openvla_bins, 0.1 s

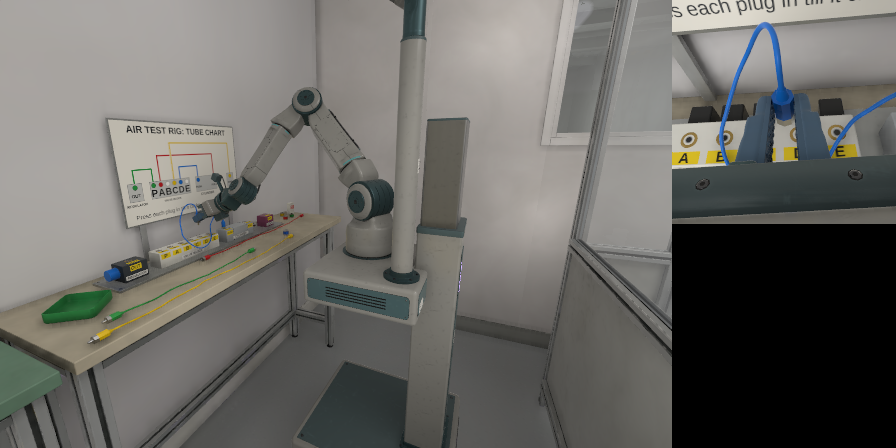R -478 -22 1058, -82 37 43, 37 -22 90, 15. Base. Camera 376, -1 -97 -25

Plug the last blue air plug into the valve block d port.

126 133 131 128 128 128 0 128 128 128
